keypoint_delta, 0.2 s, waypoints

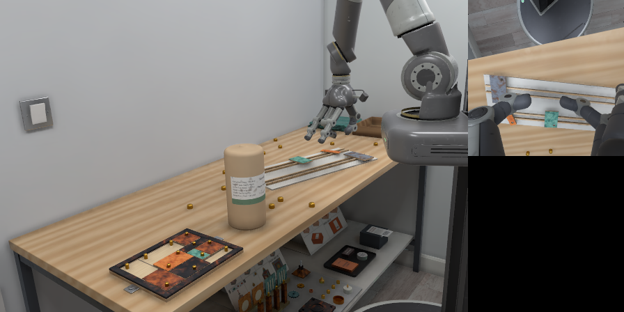R 343 377 1470, 0 100 -1, -81 0 -59, 48, tips 0 -37 158, 30 124 157, 0 34 160, -30 125 157. Base. Camera 510, -2 28 96, 100 5 0

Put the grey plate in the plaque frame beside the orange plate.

R537521546503500503494500500t500500500i500500500m500501500r500500500 B500500500
